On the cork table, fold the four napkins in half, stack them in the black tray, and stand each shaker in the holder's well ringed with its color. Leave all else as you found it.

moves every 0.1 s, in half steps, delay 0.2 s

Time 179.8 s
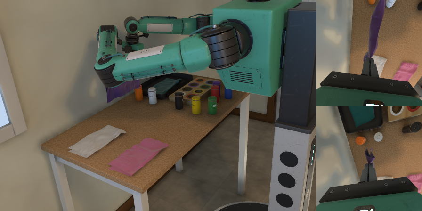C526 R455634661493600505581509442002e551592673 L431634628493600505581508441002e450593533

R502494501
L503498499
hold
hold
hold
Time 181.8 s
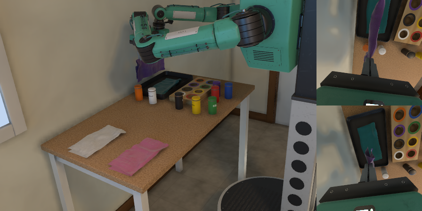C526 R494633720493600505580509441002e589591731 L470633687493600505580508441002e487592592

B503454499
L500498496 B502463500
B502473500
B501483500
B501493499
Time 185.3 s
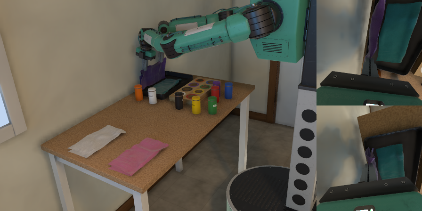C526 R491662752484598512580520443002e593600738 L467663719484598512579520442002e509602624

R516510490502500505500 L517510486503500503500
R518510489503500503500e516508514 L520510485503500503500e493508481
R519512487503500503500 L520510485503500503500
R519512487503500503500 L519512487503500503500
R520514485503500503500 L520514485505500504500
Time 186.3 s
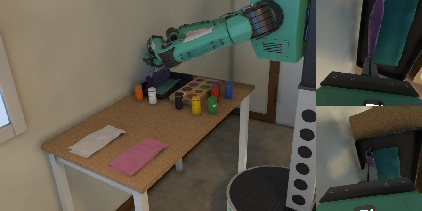C526 R500671745476596517577529444002e605608747 L477671712477596517578529444002e506610611

R522518486504500506500 L525520483504500506500
R522518486 L523518482503500503500
R522518486503500503500 L523518484503502503500
R523522484503500503500 L523520484503502503500
R523522484503500503500 L523520482503500503500
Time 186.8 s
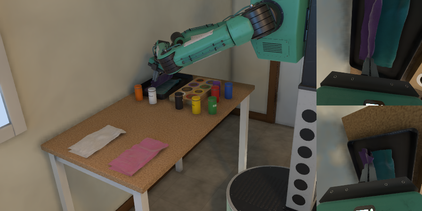C526 R505676742473594520576534445002e611612749 L482676708473594520576533444002e505614604

R522520486503500503500 L523518482503500503500
R522520486503500503500 L523518484503500503500
R520518485503500503500 L522518486503500503500
R519514487503498503500 L520518485503500503500
R517510486503500503500 L519514487503500503500
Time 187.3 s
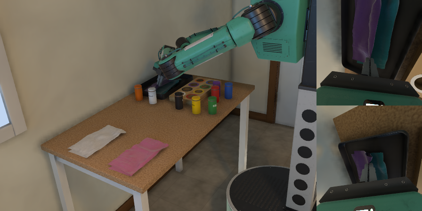C526 R510682738469592522575538446002e616616750 L488683703470593522575537445002e506618599

R517508488503500503500 L519512487503500503500
R517508488503500503500 L519512487503500503500
R516508490 L517512488503500503500
R513506491501500503500 L513508491e502502496
R510502493501500503500 L510506493501500503500
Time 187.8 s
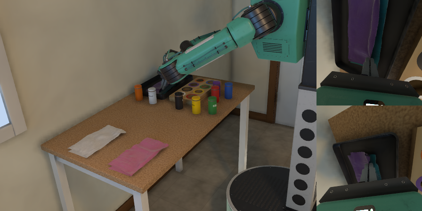C526 R514685735467591524574541447002e619619751 L493686700467591525574541446002e507621595

R505500498501500503500
hold
L503498499
R503496499
hold
hold
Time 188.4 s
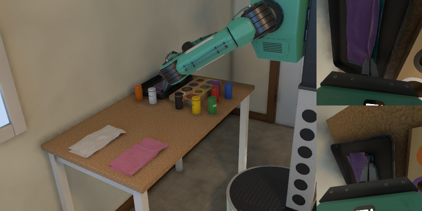C526 R515685735465591525574542447002e621620752 L494687700466591525573542446002e507621594

hold
R501498498500500500510 L501498498500500500510
R503496497500500500515 L503496497500500500515
R503494497 L503494497
R505494498502500501505 L506494496500500500505
R506494496 L506494496
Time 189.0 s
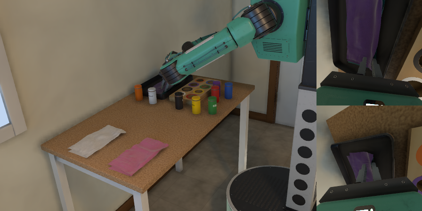C526 R515685734466591525574542447017e621619752 L494687699466591525573542446017e507621594

R506494496500500500506 L504492495500500500506
R504492495 L503492497
R504490495 L506490496
R507482494499500497500e495488506 L507484494498500499500
R509474495496500494503 L507476494497500497503
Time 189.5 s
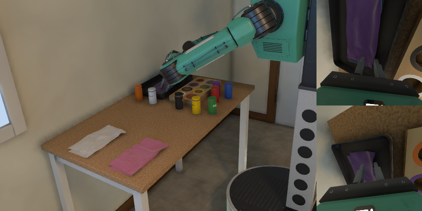C526 R516683734465590525573543447028e622619752 L495686699467591525573542446028e507621593

R509466495494500493500 L507468494496500494500
R507462494494500493500 L507462494494500493500
R507462494496500494500 L507460494494500493500
R506466496494500493497 L505464498494500493497
R499470502492500490500 L497466503492498490500
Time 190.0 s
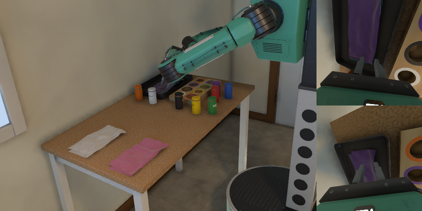C526 R518676733470593522576537446031e620615755 L496678698471593522575537445031e505618593

R490474507490500484494 L487472509488498483493
R482480511487500481500 L475474517487500481500
R477482516485500480495 L470476524487500481495
R483484514485500480500 L474482519487500481500
R488488508488500483500 L483484514486500483500
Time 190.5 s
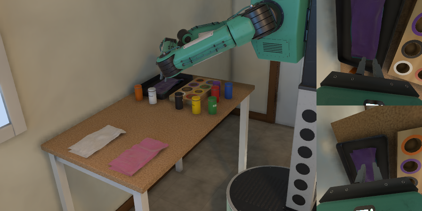C526 R515669735485598511580519443017e613610752 L491670701485598511580519442016e504612601

R494492504493500490500 L493490506492500490500
hold
hold
hold
R496510505500500500494
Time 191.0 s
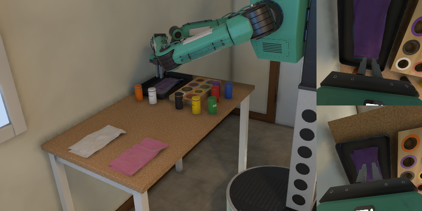C526 R513668736493600505581509442017e608608750 L489668703493600505581508441016e504610607

R491524511500500500491
R483542519
R479552521500500500495
R480554520
R484548517
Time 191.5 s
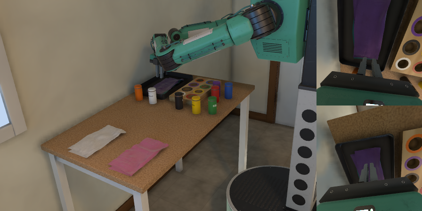C526 R510674739493600505581509442000e605610746 L489668703493600505581509441016e504610607

R491540511
R496534505
R499528502
R500524500
R500516500
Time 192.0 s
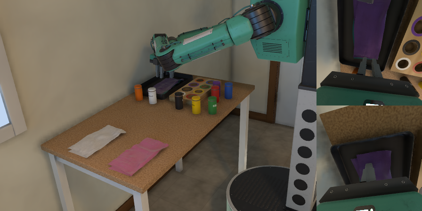C526 R506687743493600505581509442000e601614740 L489668703493600505581509441016e504610607

R503510499
R503504499
hold
R500500500
R497500501
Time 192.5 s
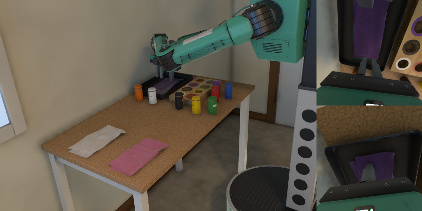C526 R505690743493600505581509442000e601615738 L489668703493600505581509442016e504610607

R493498501
R491498500
R488500501
R487498501
R487498501
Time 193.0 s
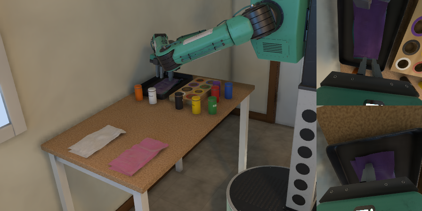C526 R503690743493600505581509442000e598614736 L489668703493600505581509441016e504610607

R488500501
R492498503
R496498500
hold
hold
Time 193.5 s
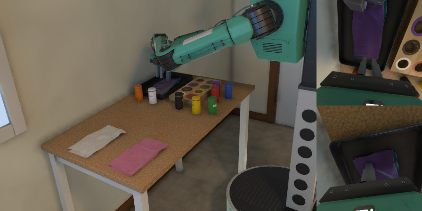C526 R500690744493600505581509442000e594613732 L489668703493600505581509441016e504610607

hold
R503492499
R503484499 L503496499500500500503
R503474499e498484505 L503494499
R505468498500500500510 L503492499500500500507
R508460497500500500508 L503492497
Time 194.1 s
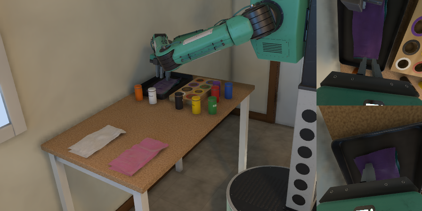C526 R500688744493600505581509442000e595611734 L489668703493600505581509441020e504610607

R515456491500500500508 L507492494500500500504
R523450488498500499500 L512490492498500499500
R530448483498500499505 L516488490499500497503
R535450481498500499500 L517486488e495494496
R538452478498500499507 L519486487498500499504e494490493
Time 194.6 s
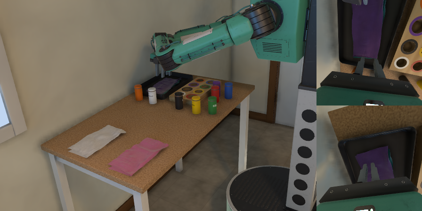C526 R504676742493600505581508442016e600609742 L491666702494600505581507441030e504609606

R543454473 L523484484e496496489
R549458469499500497507 L529484480500500500503e497502488
R557462462 L533482475501500498500
R561462457499500497507 L535480472499500497503
R564464456 L537480471
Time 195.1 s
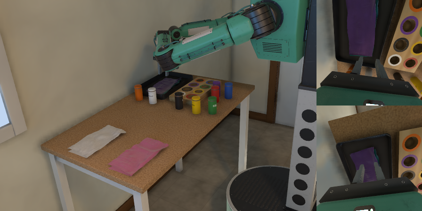C526 R514666735494600504581507442030e610607751 L496663698495600504581507441037e502608601

R557470460498500499507e530496522 L534482474498500499503
R544478470 L527486479
R529486480499500497500 L519490487
R517494488
L503498497
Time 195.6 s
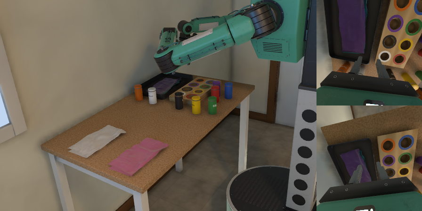C526 R528658726494600504581507442044e618607757 L504659691496600503581505441043e501609596

hold
hold
hold
B500504500
B499510500
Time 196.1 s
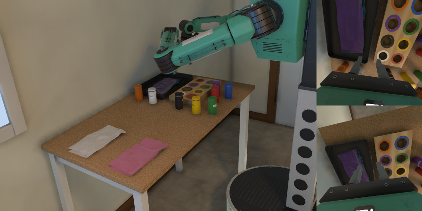C526 R529658725496600504581506442044e618607757 L505658691496600503581505441043e501609596

B499517501
B499523501
B498530502
B498536502
B498542502
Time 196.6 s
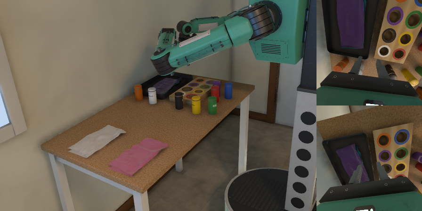C526 R524658717496600503581506442044e612607749 L499658682496600503581505442043e496609587

B497548502
B496552503
B496558503
B497562503
B496566503
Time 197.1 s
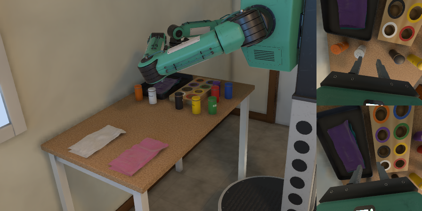C526 R506658691495600503582506443044e597607727 L483658656496600503582505442043e482609564

B496568504
B496570504
B496572504
B495574503
B495575503
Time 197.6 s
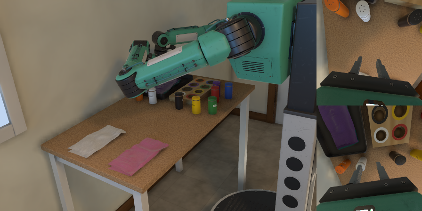C526 R485658658496600503583506444044e575607695 L461658623496600503582505443043e462609531

B496574504
B496573504
B496571504
B495569504
B496567503
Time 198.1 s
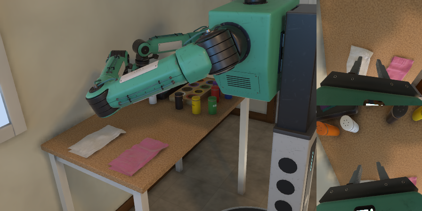C526 R464658626496600504583506445044e552607662 L441659591496600503583505444043e442609496

B496563503
B496559503
B496556503
B497550502
B498544502
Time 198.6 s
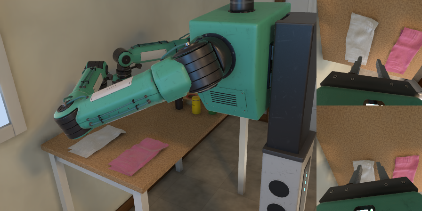C526 R446658596496600503584506446044e534607633 L424659561496600503584505445043e425609466

B498539502
B498533502
B498526501
B499519501
B500513501
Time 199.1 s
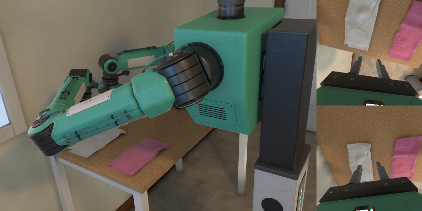C526 R435658577496600504584506447044e523607615 L412659542496600503584505446043e415609448

hold
hold
R504498502
hold
hold
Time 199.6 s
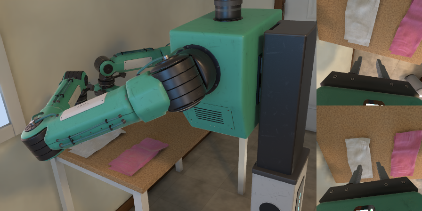C526 R434658576495600503584506447044e521607613 L411658540496600503584505446043e413609445

hold
L501498498
hold
hold
R504504502 L502506505498502499505
R505510504500502500500 L503516512499502497509
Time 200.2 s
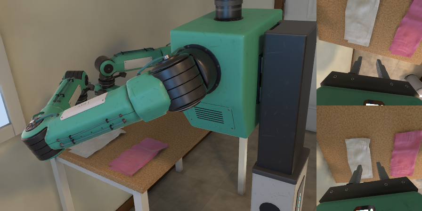C526 R434658575495600503584506447044e521607613 L411658540496600503584505446043e413609445

R506520511 L505530524499502497500
R508528517500504500500 L502540534497504497505
R509536519 L502550540497504497500
R511540520498502499500 L503556543499504497504
R511544520498502499500 L503558541499504497500
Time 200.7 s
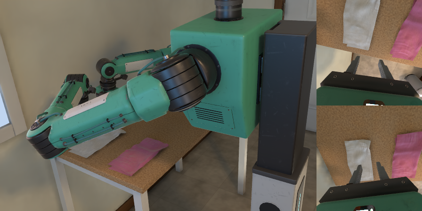C526 R435664579496600503583505445044e523609613 L411667547499600501583501444057e416612453

R510544522500504500500 L501556536499502497504
R509542519 L501552527498502499500
R508538517500502500503 L501546518498504499500
R506530511500502500500 L500540509497502497500
R506524507501502498500 L501534503
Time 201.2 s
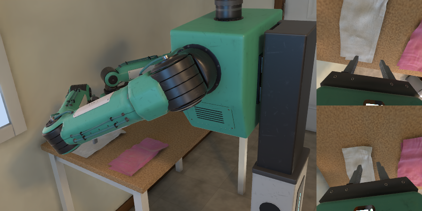C526 R437676584496600502582504443048e527614613 L411682556501600499581498441065e422617464

R504518502 L501528498499500497500
R501512498 L502524496497500497500
R501508498501500503500 L503518499499500497500
R501508498 L501514498
R503508499 L501508498
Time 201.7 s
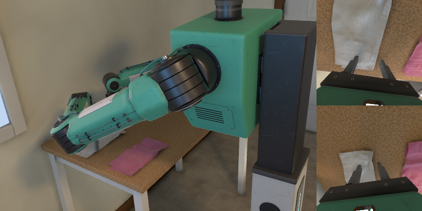C526 R437681586497600503581504442047e527616612 L411690556504600497581495441065e425620467

R503508497 L501504498
R503508497
R501508498502500501500 L502500496
R501508498
R503506499 L502498495500500500497
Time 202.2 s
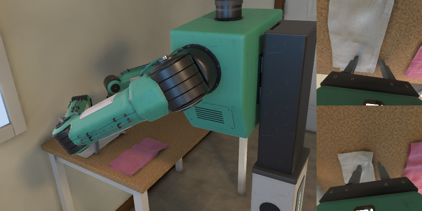C526 R437684585496600503581505442047e528617612 L411692556504600497581495441065e425620467

R503506499501500503500 L504498491
R503504499 L507498490
R503504497 L507498490
R502502496 L505498489500500500496
R501502498 L505498489
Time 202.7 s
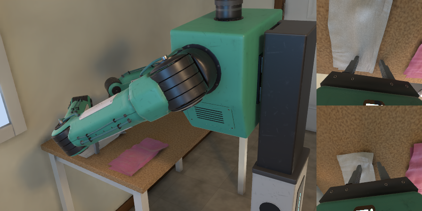C526 R438686585495600504581506442047e528618612 L412692555504600497581495441062e425621465

R501500498 L505498489
R501500498502500501500 L506498492
L503498493
hold
hold
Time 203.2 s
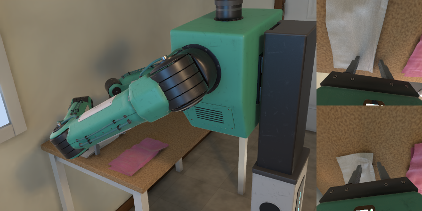C526 R438687585495600505581507442047e528618611 L413692553504600497581495441058e424621463

hold
R501506498 L502494501503500503496
R501512498 L500492500506500507492
R502514496 L501494498507500510500e493494490
R500512496 L502496496507500510496
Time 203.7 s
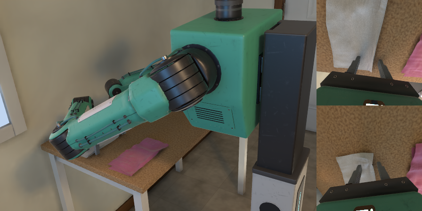C526 R437688585495600505581507442047e528619611 L413691553502600499581498441050e424621461

R501510498 L503496497506500507500
R501506498499500502493 L503498497504500506494
R500502500
R500500500502502501489 L503500499503500503495
hold
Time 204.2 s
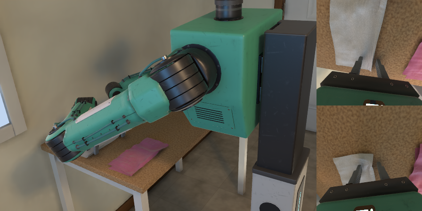C526 R437691585494600504581508442035e528620610 L413691552495600503581506441035e422621458

R498498499501500503495 L501500498503500503495
hold
R499498502502500501495 L501498498501500503495
L501498498
R500498500500500500495 L501498498500500500495
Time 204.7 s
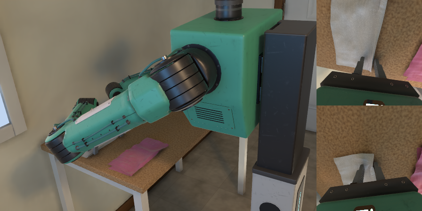C526 R437691585493600506581509442026e528620610 L413691552493600505581508442025e422621457

R500498500
R500498500500500500495 L503498499500500500495
R498498499
R497498501500500500494 L501500498500500500494
L500500500
